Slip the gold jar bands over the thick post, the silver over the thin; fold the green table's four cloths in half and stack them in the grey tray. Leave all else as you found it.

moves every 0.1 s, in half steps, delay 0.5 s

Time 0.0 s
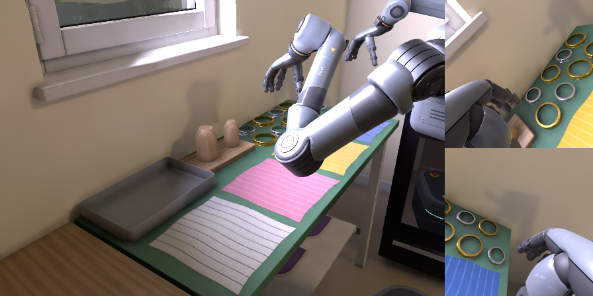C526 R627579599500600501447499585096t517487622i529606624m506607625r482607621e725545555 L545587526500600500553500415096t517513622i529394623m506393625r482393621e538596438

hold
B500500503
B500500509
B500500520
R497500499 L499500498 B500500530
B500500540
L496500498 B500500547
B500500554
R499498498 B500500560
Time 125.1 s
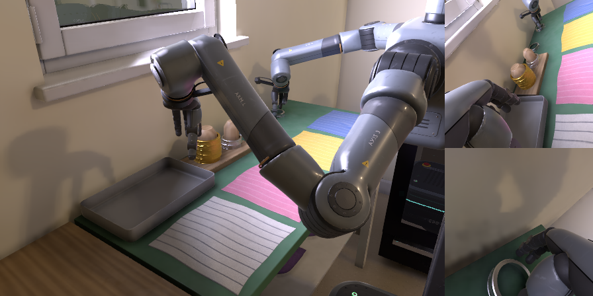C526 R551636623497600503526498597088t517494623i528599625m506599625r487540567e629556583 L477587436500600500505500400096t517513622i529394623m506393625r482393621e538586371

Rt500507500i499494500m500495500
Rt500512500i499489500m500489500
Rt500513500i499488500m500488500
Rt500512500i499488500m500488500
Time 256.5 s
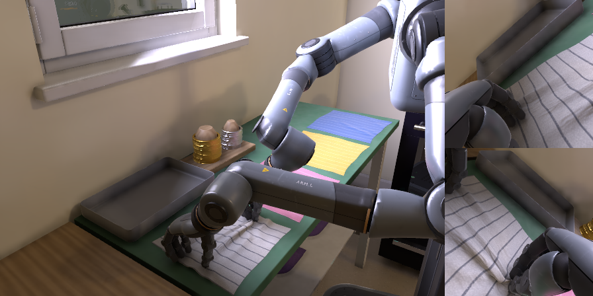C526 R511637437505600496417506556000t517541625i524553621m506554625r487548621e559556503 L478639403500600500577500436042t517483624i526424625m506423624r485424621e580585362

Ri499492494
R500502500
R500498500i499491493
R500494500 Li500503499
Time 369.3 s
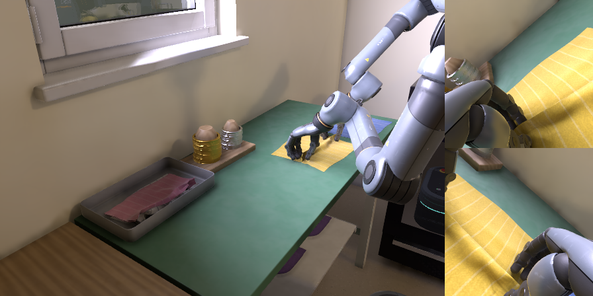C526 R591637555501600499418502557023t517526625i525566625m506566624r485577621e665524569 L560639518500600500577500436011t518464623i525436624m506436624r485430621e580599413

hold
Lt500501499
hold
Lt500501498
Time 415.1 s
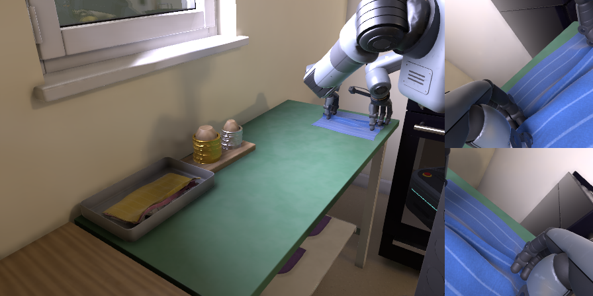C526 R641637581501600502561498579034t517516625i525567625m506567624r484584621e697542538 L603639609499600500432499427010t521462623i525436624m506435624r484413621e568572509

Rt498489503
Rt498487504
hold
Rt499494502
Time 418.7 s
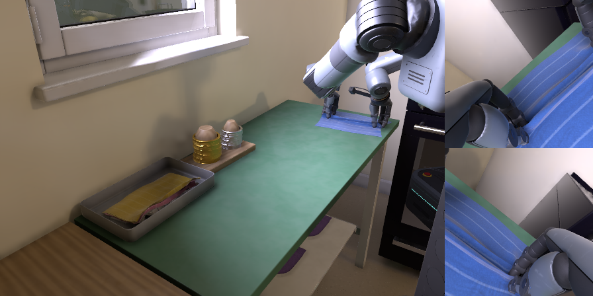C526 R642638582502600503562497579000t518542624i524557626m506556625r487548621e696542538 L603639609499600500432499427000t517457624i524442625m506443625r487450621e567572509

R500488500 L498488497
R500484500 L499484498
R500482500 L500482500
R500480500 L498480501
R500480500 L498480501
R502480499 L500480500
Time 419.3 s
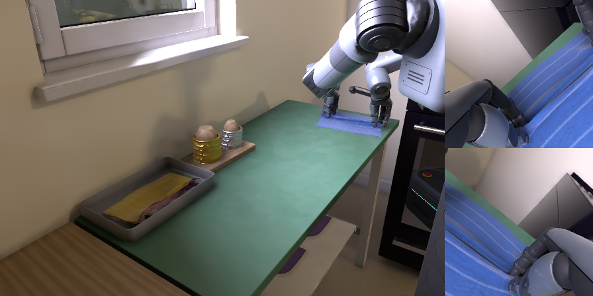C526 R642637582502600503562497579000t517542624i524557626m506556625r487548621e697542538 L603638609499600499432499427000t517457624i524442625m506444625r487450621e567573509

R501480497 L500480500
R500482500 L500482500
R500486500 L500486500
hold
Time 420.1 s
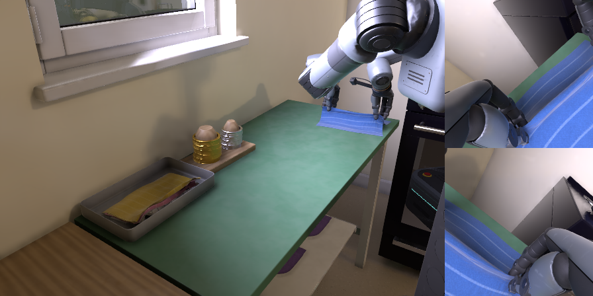C526 R642629582502600503562497579000t517542624i524557626m506556625r487548621e699537539 L603630609499600499432499427000t517457624i524442625m506444625r487450621e564572508

hold
R502498499
hold
hold
R501500497
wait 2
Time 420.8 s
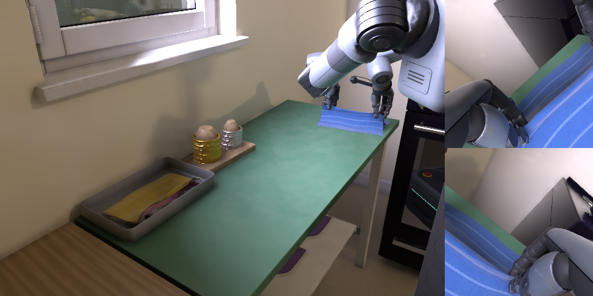C526 R642628582502600503562497579000t517542624i524557626m506556625r487548621e699536539 L603629609499600499432499427000t517457624i524442625m506444625r487450621e564572508

hold
hold
hold
hold
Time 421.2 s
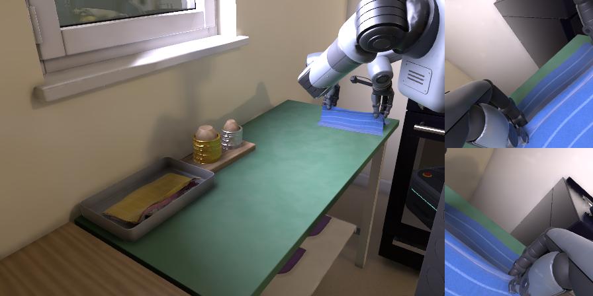C526 R642627582502600503562497579000t517542624i524557626m506556625r487548621e700536539 L603629609499600499432499427000t517457624i524442625m506444625r487450621e564572508

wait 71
R500490500 L500488500
R500480500 L499474498
R502470499500498500500 L497462499502500499500
R501462497 L497454499
R499454498498498501500 L497442499502498499500
R499448498 L496434498501498497500
R500444496497498499500 L493430492502496496500
R499442494499496498500 L491428489504494495500
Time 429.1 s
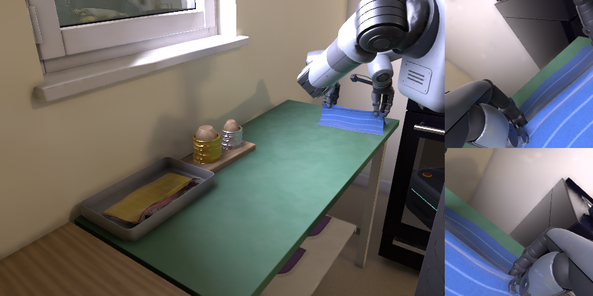C526 R642625582502600503562497579000t517542624i524557626m506556625r487548621e700535539 L603627609499600499432499427000t517457624i524442625m506444625r487450621e563572508

R496442493503496498500 L485432483504494495500
R495444491503496498500 L479440477505494497500
R490450487502496496500 L472454468503492498500
R484458481504494495500 L465468461503488498500
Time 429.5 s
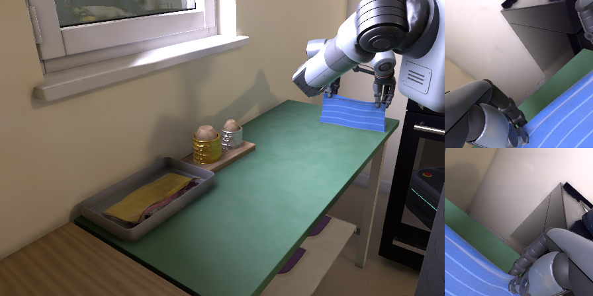C526 R642616582501600502560497580000t517542624i524557626m506556625r487548621e703529539 L603615609501600500433501426000t517457624i524442625m506444625r487451621e559571508

R477468477504490495500 L455482452503486498500
R469478472503488498500 L450492448503486498500
R462488464503486498500 L447496446503486498500
R460494461505486497500 L447498446502488499500
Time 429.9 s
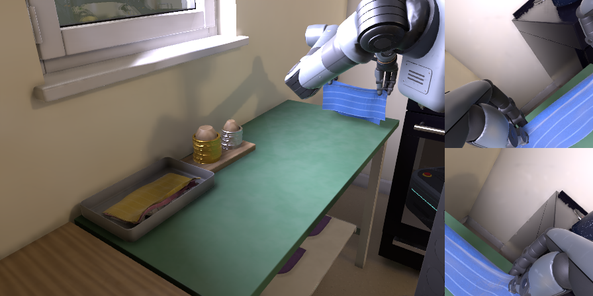C526 R641603581502600504558496582000t517542624i524557626m506556625r487548621e705522538 L600600605504600504436506423000t517457624i524442625m506444625r487451621e553571504

R456498458505484497500 L445498444502486499500
R456498458503484498500 L447498443503486498500
R456498458503486498500 L448498445503486498500
R456498458503486498500 L448498445502486499500
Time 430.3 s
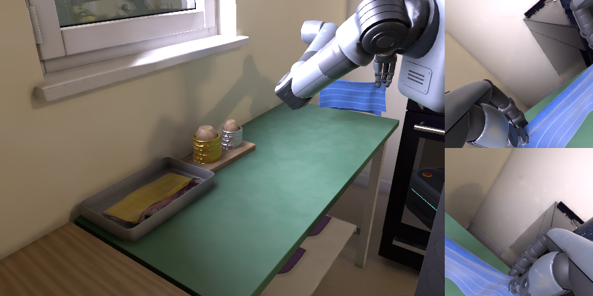C526 R636595576504600507552492585000t517542624i524557626m506556625r487548621e703518539 L592596595505600508444510418000t517457624i524442626m506444625r487451621e544576494

R456498458503486498500 L448498445502486499500
R456498458504486500500 L447498443504486500500
R457498460506484499500 L447498443504486500500
R457498460505484497500e462506499 L449498442502486499500
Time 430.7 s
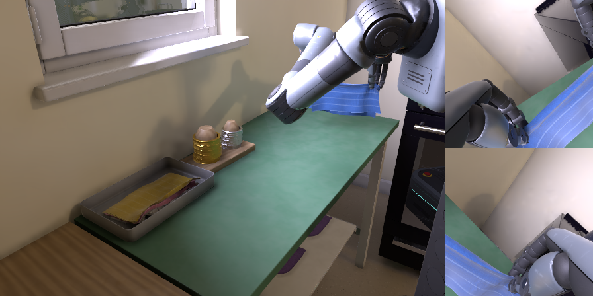C526 R626594567505599511541488590000t517543624i524557626m506556625r487548621e696517540 L581595583506599511453513413000t516457624i524442626m506444625r487451621e537581479

R460500461503486498500 L452498447502488499500
R462500464502488499500 L455498452502488499500
R468500470502490499500 L462498460502490499500
R474500476503490498500 L469498467502492499500
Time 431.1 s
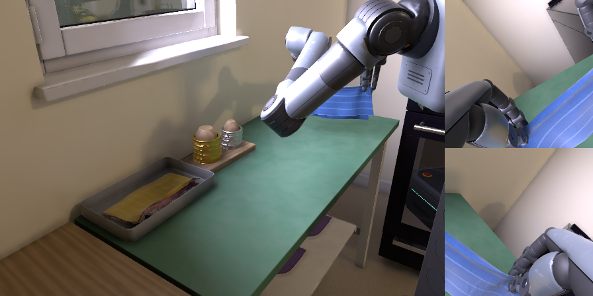C526 R616593559504599515531485594000t517543624i524557626m506556625r487548621e688517540 L570594571506599515462516409000t516457624i524442626m506443625r487451621e532583463

R481500481503492501500 L476498475500494500500
R487500487 L481500481500494500500
R495500491500498500500 L489500490
R501502497
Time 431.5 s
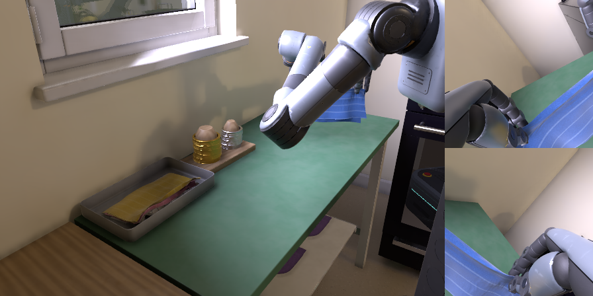C526 R607593551504598518521481596000t517543624i524557626m506556625r487548621e680518540 L561594559505598518471519406000t516457624i524442626m506443625r487451621e531583448

hold
hold
R502502499
L497500499
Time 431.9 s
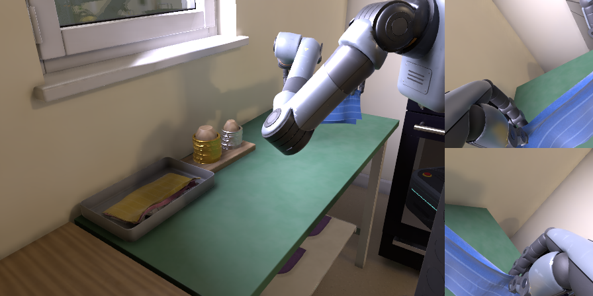C526 R602592547503598520516480597000t517543624i524557626m506556625r487548621e675518539 L556593554505598519476520405000t516457624i524442626m506443625r487451621e531582440

hold
hold
hold
hold
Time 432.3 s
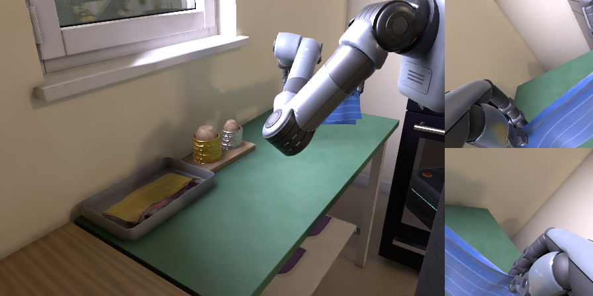C526 R602592546503598520515480597000t517543624i524557626m506556625r487548621e675517539 L555593553505598519476520405000t516457624i524442626m506443625r487451621e531582439

hold
hold
hold
hold
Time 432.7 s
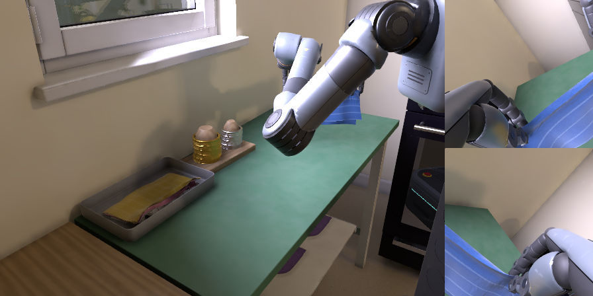C526 R602592546503598520515480597000t517543624i524557626m506556625r487548621e675518539 L555593553505598519476520405000t516457624i524442626m506443625r487451621e531582439

hold
hold
hold
hold
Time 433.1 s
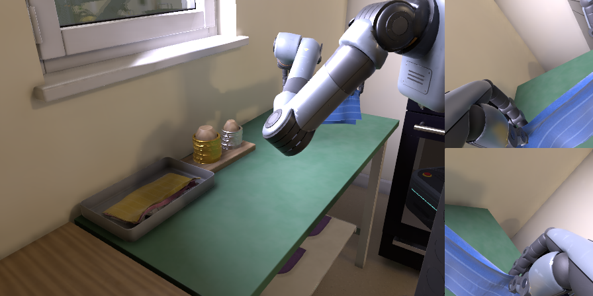C526 R602592546503598520515480597000t517543624i524557626m506556625r487548621e675518539 L555593553505598519476520405000t516457624i524442625m506443625r487451621e531582439

hold
hold
hold
hold
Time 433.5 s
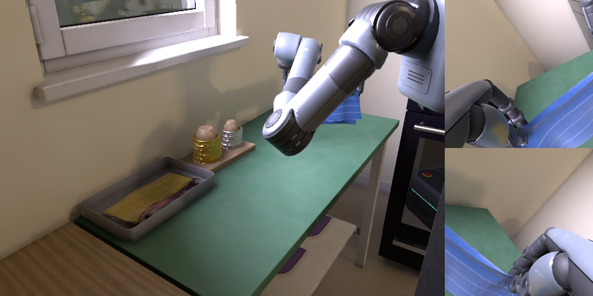C526 R602592546503598520515480597000t517543624i524557626m506556625r487548621e675518539 L555593553505598519476520405000t516457624i524442626m506443625r487451621e531582439

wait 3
B500500502
B501500507
B502500517
B503500527
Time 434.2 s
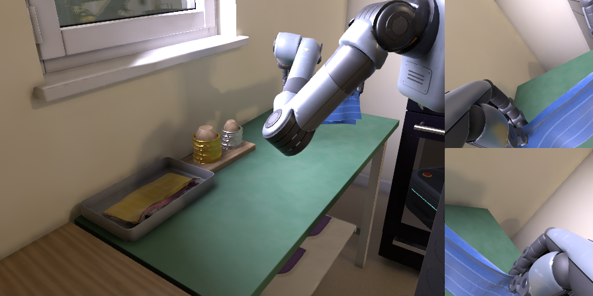C526 R602592546503598520515480597000t517543624i524557626m506556625r487548621e675518539 L555593553505598519476520405000t516457624i524442626m506443625r487451621e531582439

L495500499 B505500536
R499502498 L495500499 B506500544
B507500552
L496500500 B507500559
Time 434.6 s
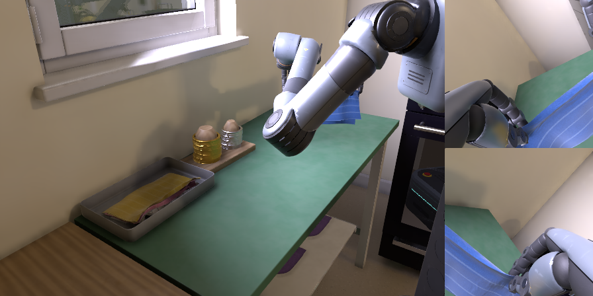C526 R601592546503598520514480597000t517543624i524557626m506556625r487548621e674518539 L554593552505598519477520405000t516457624i524442625m506443625r487451621e531582439

B508501564
L496500498 B509501570
B510501573
R502502499 B510501576
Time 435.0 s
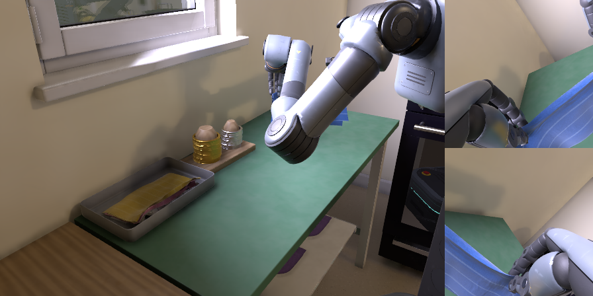C526 R588592543500598520502480598000t517543624i524557626m506556625r487548621e663518544 L540593544503598520489520403000t516457624i524442625m506443625r487451621e531582429

B510501579
B510501581
R502500499 B510501581
B510501580
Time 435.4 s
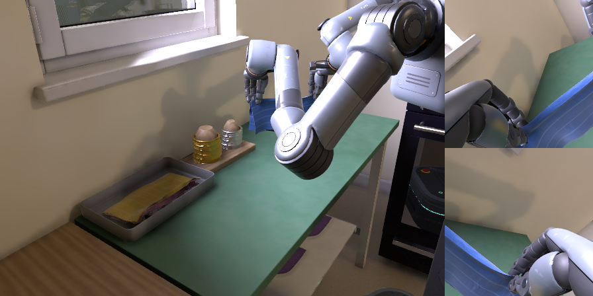C526 R567592535496598520483480596000t517543624i524557626m506556625r487548621e641518551 L520593526499598520508520402000t516457624i524442625m506443625r487451621e534582412

B510501577
B510501574
B509501570
R504502502 B509501565
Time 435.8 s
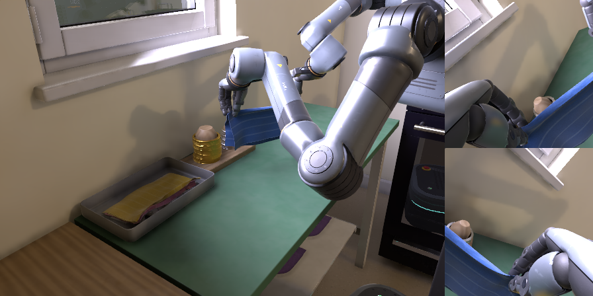C526 R545592519491598519460480589000t517543624i524557626m506556625r487548621e613518553 L502593499494598519532520407000t515457624i524442625m506443625r487451621e543582393

B508501559
B507501552
B505501544
Rt506539477 B504500536
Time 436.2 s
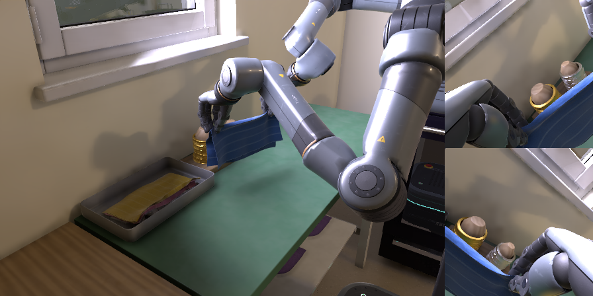C526 R527592499487598516440480577000t517543624i524557626m506556625r487548621e586518548 L490593470490598517553520417000t515457624i524442625m506443625r487451621e555582376

R503502505 L500498500 B503500527
B503500519
B502500510
R503502505 L498500501
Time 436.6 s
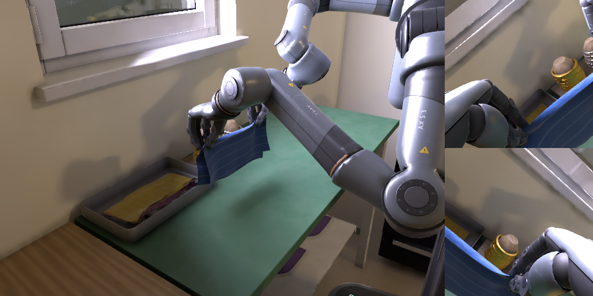C526 R517592482485598514427480566000t517543623i524557626m506556625r487548621e565518540 L486593447487598515566520428000t515457624i524443625m506442626r487451621e567582365

hold
hold
hold
hold
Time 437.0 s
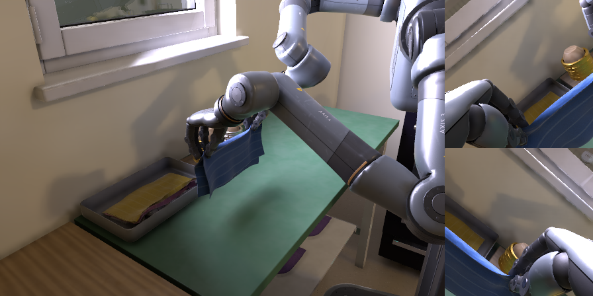C526 R514592475484598512423479560000t517543623i524557626m506556625r487548621e556518535 L486593437486598514572520433000t515457623i524443625m506442626r487451621e574582361

hold
R500500500500500500500 L500500500
hold
hold
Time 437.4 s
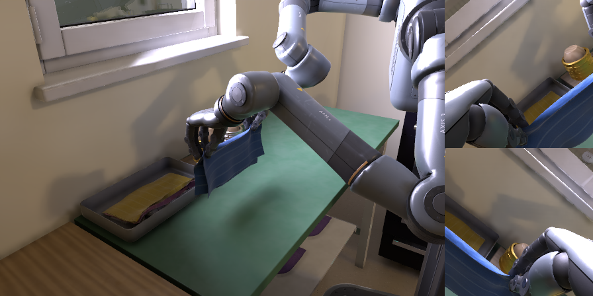C526 R514592475484598512423479560000t517543623i524557626m506556625r487548621e556517535 L486593437486598514572520433000t515457623i524443625m506442626r487451621e574582361

hold
hold
hold
hold
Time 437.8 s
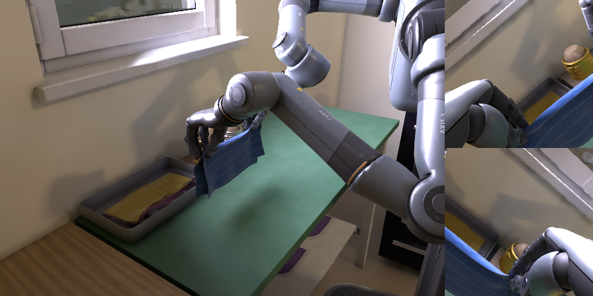C526 R514592475483598512423479560000t517543623i524557626m506556625r487548621e556517535 L486593437486598514572520433000t515457623i524443625m506442626r487451621e574582361

hold
hold
hold
hold
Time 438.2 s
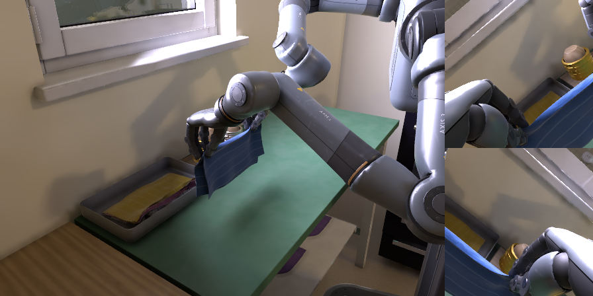C526 R514592475483598512423479560000t517543623i524557626m506556625r487548621e556517535 L486593437486598514572520433000t515457623i524443625m506442626r487451621e574582361

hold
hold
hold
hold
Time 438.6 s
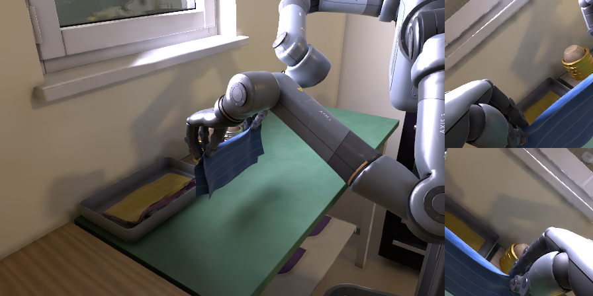C526 R514592475483598512423479560000t517543623i524557626m506556625r487548621e556517535 L486593437486598514572520433000t515457623i524443625m506442626r487451621e574582361

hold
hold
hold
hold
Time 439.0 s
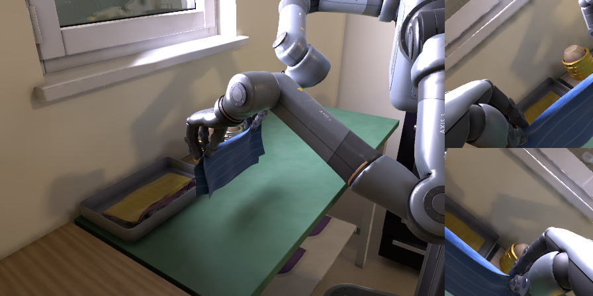C526 R514592475483598512423479560000t517543623i524557626m506556625r487548621e556517535 L486593437486598514572520433000t515457623i524443625m506442626r487451621e574582361

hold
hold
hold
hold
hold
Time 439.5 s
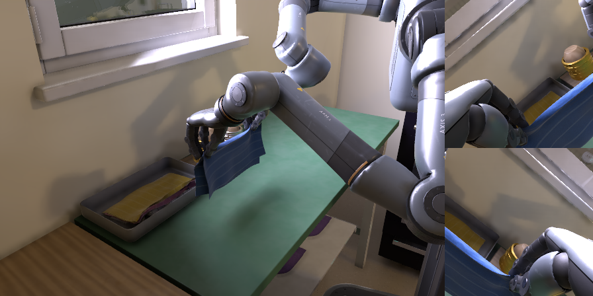C526 R514592475483598512423479560000t517543623i524558626m506556625r487548621e556517535 L486593437486598514572520433000t515457623i524443625m506442626r487451621e574582361

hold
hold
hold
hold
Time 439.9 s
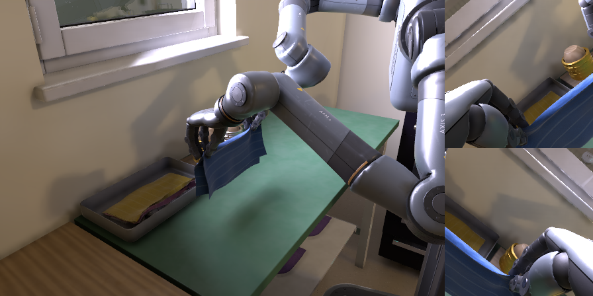C526 R514592475483598512423479560000t517544623i524558626m506556625r487548621e556517535 L486593437486598514572520433000t515457623i524443625m506442626r487451621e574582361

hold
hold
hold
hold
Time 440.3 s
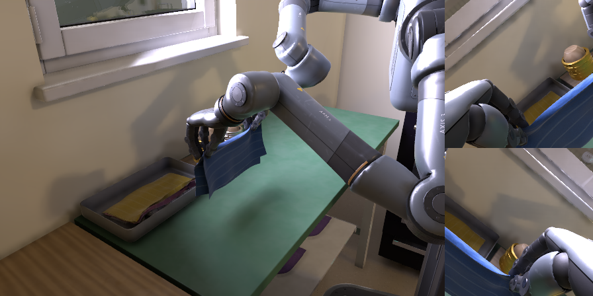C526 R514592475483598512423479560000t517544623i524558626m506556625r487548621e556517535 L486593437486598514572520433000t515457623i524443625m506442626r487451621e574582361

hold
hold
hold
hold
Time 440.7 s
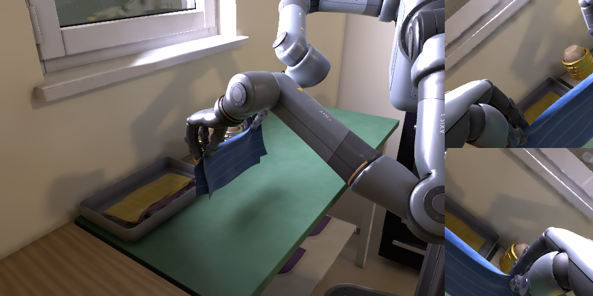C526 R514592475483598512423479560000t517544623i524558626m506556625r487548621e556517535 L486593437486598514572520433000t515457623i524443625m506442626r487451621e574582361

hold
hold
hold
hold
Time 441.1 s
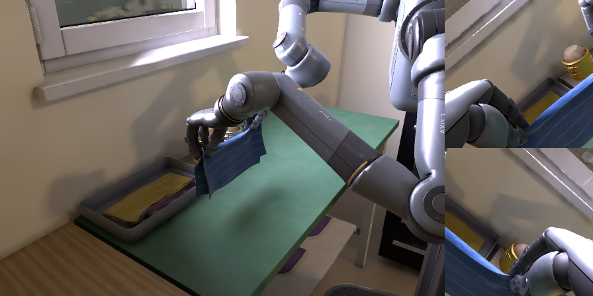C526 R514592475483598512423479560000t517544623i524558626m506556625r487548621e556517535 L486593437486598514572520433000t515457623i524443625m506442626r487451621e574582361

R492500498501500502500 L490498495501500502500
R480498493502500503500 L479498492502500503500
R469498491504500502500 L467496487505500504500
R461498486505500504500 L459496485506500506500
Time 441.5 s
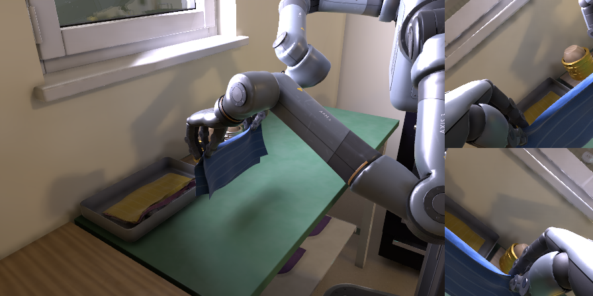C526 R514592475483598512423479560000t517544623i524558626m506556625r487548621e556517535 L486593437486598514572520433000t515457623i524443625m506442626r487451621e574582361

R453498484506500506500 L452496482506500506500
R447496485505502509500 L446494484507500508500
R437496489506502510500i498472486 L439494488508500509500
R431498494508500509500 L433496493508500509500
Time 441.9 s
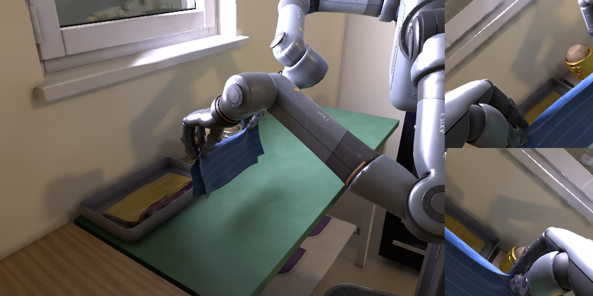C526 R511592474482597513423478560000t517544623i524558626m506556625r487548621e555517533 L483593437484598515571522433000t515457623i524443625m506442626r487451621e573582361

R429498503508498509500 L429498503509500511500
R429498510507500512500 L428500513509500511500
R429500517507500512500 L429500517509500511500
R429502522507498512500 L431500521509500511500
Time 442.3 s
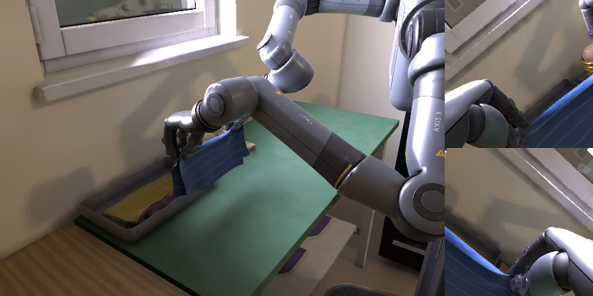C526 R500591470478596518425472559000t517544623i524558626m506556625r487548621e554518527 L472592433480596520570529435000t514456623i524444625m506442626r487451621e569582362

R433506524507498512500e496522486 L433504524509500511500
R435510527509500511500 L435508527511500510500
R437514531508500509500 L438514533510500508500
R437516535506500510500 L440516536508498509500
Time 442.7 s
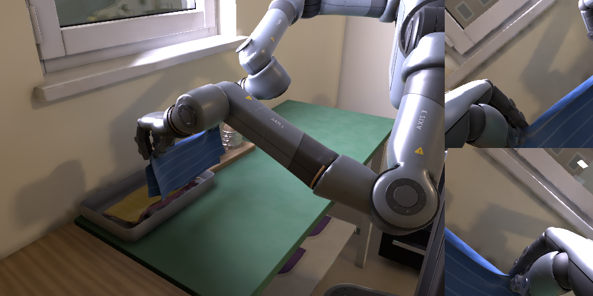C526 R484590471471593523427463557000t517544623i524558626m506556625r487548621e553519520 L456591435473593526568538436000t512454622i524445625m506441626r487451621e561582366

R441518538506500510500 L444518538507498508500
R447518536505498509500 L448518538507500508500
R452518533505498509500 L453516535505500509500
R457516530505500509500 L460514531504500507500
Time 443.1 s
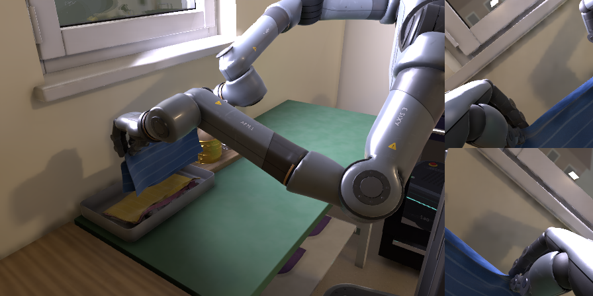C526 R469592477464589529430454555000t517544623i524558626m506556625r487548621e552522516 L441592440467589532565546439000t512454622i524446624m506441626r487451621e552582373

R465512523504500507500 L466512525505500504500
R472508519e502528492 L472510519505500504500
R479508515502498503500e502526496 L480506514
R486506511e502516496 L487504513502500503500
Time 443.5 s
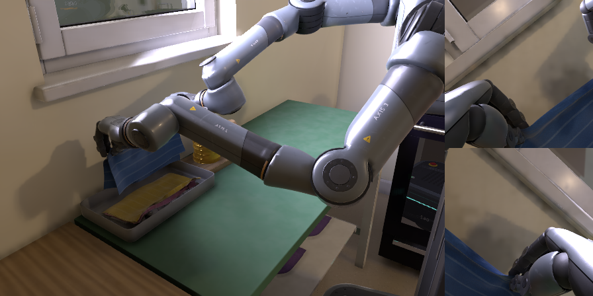C526 R457595485459585533433448552000t517544623i524558626m506556625r487548621e552528512 L429596448462585536562553442000t512454622i524446624m506441626r487451621e544581383

R492504507e502510499
R498502501501500502500
hold
hold
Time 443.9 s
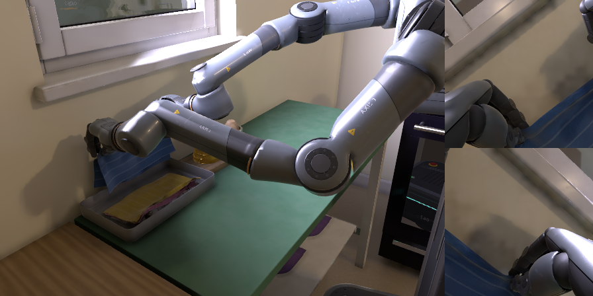C526 R449598490456583535435444551000t517544623i524558626m506556625r487548621e553533509 L421599453459583539560556443000t512454622i524446624m506441626r487451621e538579389

L500500500
hold
hold
hold
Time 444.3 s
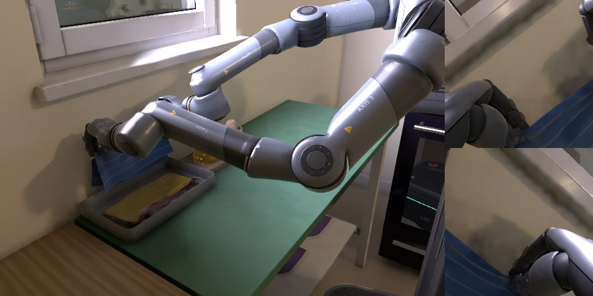C526 R448599491455582535435443550000t517544623i524558626m506556625r487548621e553536508 L420599454458582539560557444000t512454622i524446624m506441626r487451621e537578391

hold
hold
hold
hold
